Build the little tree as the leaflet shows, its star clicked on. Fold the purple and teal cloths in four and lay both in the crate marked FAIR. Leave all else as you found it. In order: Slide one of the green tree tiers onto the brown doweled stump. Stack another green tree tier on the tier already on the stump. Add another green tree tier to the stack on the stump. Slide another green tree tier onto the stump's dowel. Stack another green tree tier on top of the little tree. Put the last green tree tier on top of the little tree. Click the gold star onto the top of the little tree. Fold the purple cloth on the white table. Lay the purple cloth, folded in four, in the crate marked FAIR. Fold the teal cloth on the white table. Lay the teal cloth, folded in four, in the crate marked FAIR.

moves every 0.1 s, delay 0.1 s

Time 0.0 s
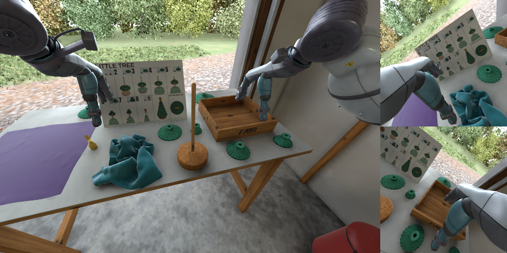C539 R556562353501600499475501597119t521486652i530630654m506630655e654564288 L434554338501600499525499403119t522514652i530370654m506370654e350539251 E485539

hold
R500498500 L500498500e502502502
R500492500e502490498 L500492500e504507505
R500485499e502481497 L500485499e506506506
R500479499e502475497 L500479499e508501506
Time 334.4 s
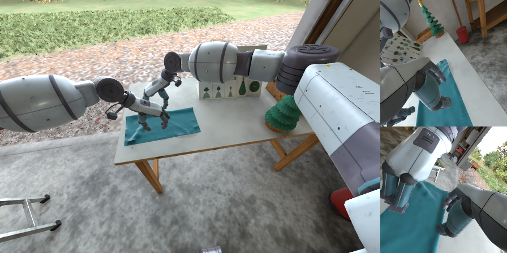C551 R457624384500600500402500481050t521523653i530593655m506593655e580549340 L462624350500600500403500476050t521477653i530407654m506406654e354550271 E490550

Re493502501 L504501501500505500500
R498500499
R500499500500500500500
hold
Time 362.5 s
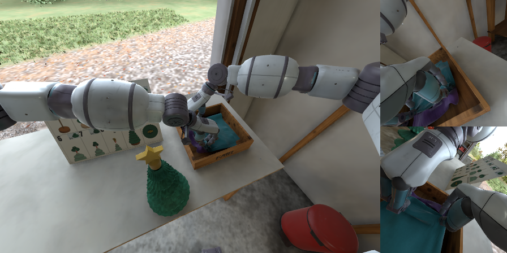C551 R507628360500600500407500464022t521537653i530579654m506579654e625550321 L519628330500600500407500464021t521463653i530421654m506421654e384546302 E490550

R500500500t500497500m500502500
Ri500499500 Lt500499500
hold
R499500500
L499500500
R499500500
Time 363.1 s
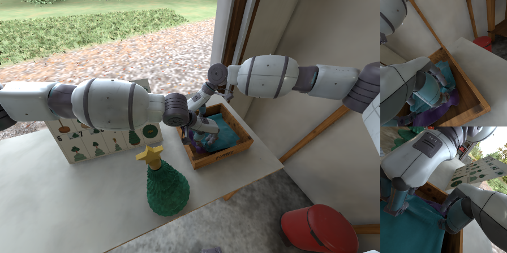C551 R507628360500600500407500464023t521536653i530579654m506580654e625550321 L519628330500600500407500464022t521463653i530421654m506420655e384546302 E490550

R499500499 L498500499
R498500499
hold
R499499500 L499499500
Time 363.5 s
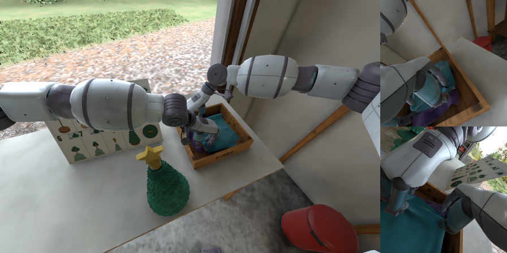C551 R506628360500600500407500464023t521536653i530579654m506580654e624550321 L518628330500600500407500464022t521463653i530421654m506420655e384546301 E490550

R499498500 L498498500
R499497499 L498496500e497494499
R499497499 L499497499e499495500
R499498499 L499498499e500497500
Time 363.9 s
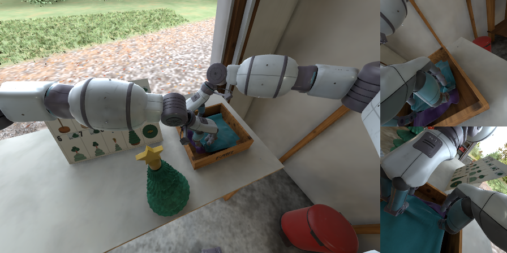C551 R506627360500600500407500464023t521536653i530579654m506580654e624550321 L518627330500600500407500464022t521463653i530421654m506420655e383545301 E490550

R499500500 L499501499e498500499
R499503500 L499503500
R499506500 L499506500
R499507500 L499507500
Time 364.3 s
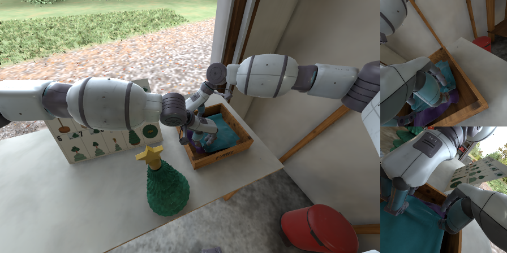C551 R506628360500600500407500464023t521536653i530579654m506580654e624550321 L517628330500600500407500464022t521463653i530421654m506420655e383545301 E490550

R500504500
R501498500 L500498500
R501489500 L501489500
R501480500 L502480500
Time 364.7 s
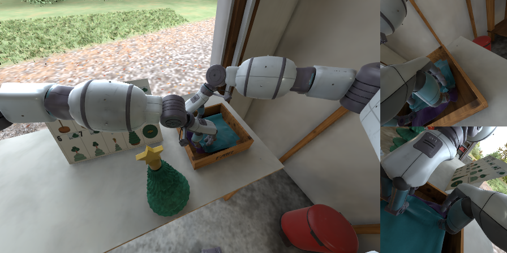C551 R506628360500600500407500464023t521536653i530579654m506580654e624550321 L517628330500600500407500464022t521463653i530421654m506420655e383545301 E490550

R502473500e504486499 L502472501e500481501
R503466501e505482498 L503466501e499477501
R503464501e505483498 L503465501e501476501
R503467501e504486498 L503467500e500478500
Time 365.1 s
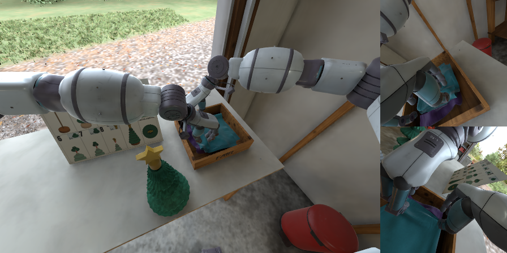C551 R506617360500600500407500464023t521536653i530579654m506580654e626544320 L518617330500600500407500464022t521463653i530421654m506420655e383537301 E490550

R502474500e503489499 L502473501e499482499
R501479501e502491499 L501479501e501487500
R501487500 L501487501e500492500
Le500496500
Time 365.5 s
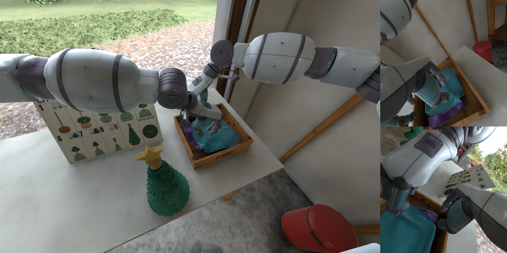C551 R507606360500600500407500464023t521536653i530579654m506580654e627540320 L519606330500600500407500464022t521463653i530421654m506420655e383531301 E490550

hold
hold
R500500500
hold
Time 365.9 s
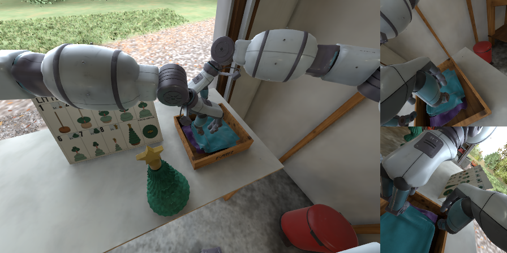C551 R507606360500600500407500464023t521536653i530579654m506580654e627540320 L519606330500600500407500464022t521463653i530421654m506420655e383531301 E490550

hold
hold
R499499499
hold
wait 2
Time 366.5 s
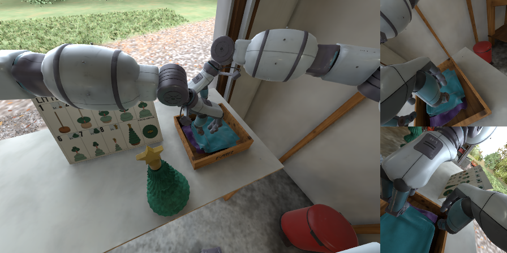C551 R507606360500600500407500464023t521536653i530579654m506580654e627540320 L519606330500600500407500464022t521463653i530421654m506420655e383531301 E490550

R504494502500502500500t500497500i500503500m500503500 L499492500500499500500t500502500i500498500m500498499
R509487503500504500500t500494500i500507500m500507500 L497483500500498500500t500506500i500494500m500495499
R515479505500507500500t500491500i500509500m500509500 L496473500500497500500t500509500i500491500m500492500
R519474506500509500500t500489500i500510500m500510500 L495467499500497500500t500510500i500490500m500490500e495480494
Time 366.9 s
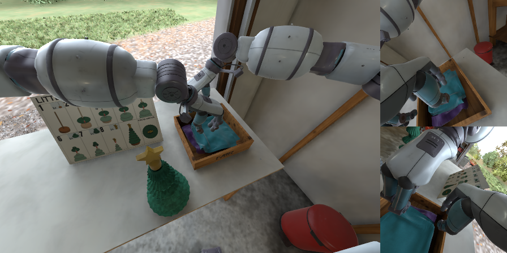C551 R510601361500600500405500469035t521531653i530586654m506586654e630539318 L518600330500600500408500462033t521469653i530415654m506415654e382528300 E490550

R524468508500511500500t500489500i500511500m500510500 L494460499500496500500t500511500i500490500m500489500e494473492
R529466508500513500500t500499500i500501500m500500501 L493457499500495500500t501500500i500500501m500501500
R533466508500515500500t500500501i500500501m500501500e527484475 L493456498500495500500t501500500i500500501m500501500
R536468507500516500500t500497500i500502500m500503500e526487474 L493459496500495500500t500503500i500497500m500497500
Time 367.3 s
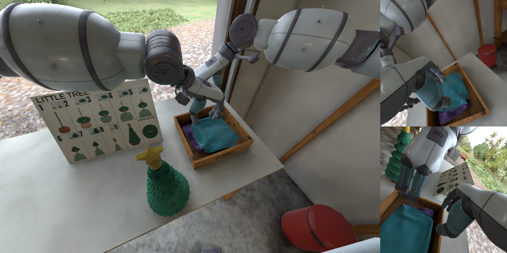C551 R521588364500600500401500486048t521524653i530592655m506592655e639533310 L515583330500600500410500456044t522474653i530409655m506410654e379518296 E490550

R539469507500516500500t500492500i500508500m500508500e526488472 L494462495500494500500t500508500i500492499m500491500
R541471506500517500500t500490500i500510500m500510500e526491470 L494465494500494500500t500510500i500490499m500490500
R542474505499517500500t500489500i500511500m500510500e527493468 L495467494499494500500t500511500i500490500m500490500
R542475505500517500500t500491500i500508500m500508500e524495469 L494468494499494500500t500511500i500490500m500490500
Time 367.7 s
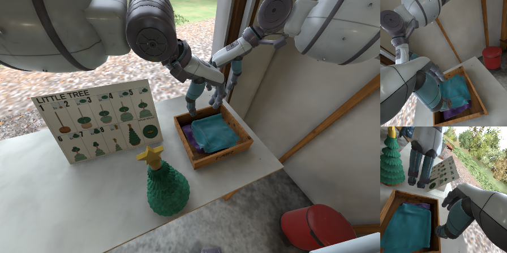C551 R537577367500600500400500510070t521513653i530603655m506603655e650530298 L513569328500600500414501449066t521485653i530398654m506398654e377509292 E490550

R538478504500515500500m500505500e521496473 L495472494500494500500t500507500
R533479504500513500500 L495475495500495501500i500497500
R525486503499511499500 L497482496500496501500
R518489503500508499500 L497486498
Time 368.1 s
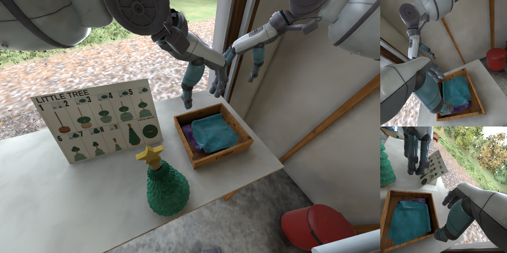C551 R552568369500600500405500530080t521508653i530608655m506608655e657528288 L511558326500600500418500442080t521492653i530392654m506392654e376503289 E490550

R510495502500504500500 L499493499500499500500
L499498500
hold
hold
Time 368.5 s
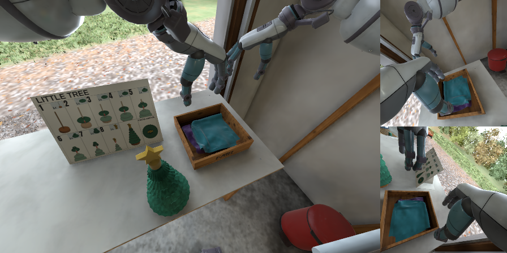C551 R553567369499600500405499532080t521508653i530608655m506608655e658528286 L511557325500600500419500442080t521492653i530392654m506392654e375502288 E490550

hold
hold
hold
hold
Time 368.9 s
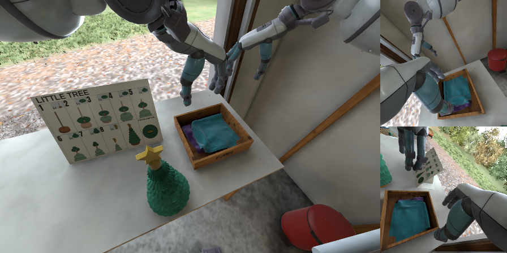C551 R553567369500600500405500532080t521508653i530608655m506608655e658528286 L511557325500600500419500442080t521492653i530392654m506392654e375502288 E490550

hold
hold
hold
hold
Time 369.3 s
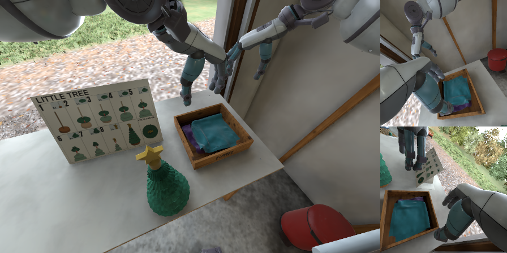C551 R553567369500600500405500532080t521508653i530608655m506608655e658528286 L511557325500600500419500442080t521492653i530392654m506392654e375502288 E490550

done
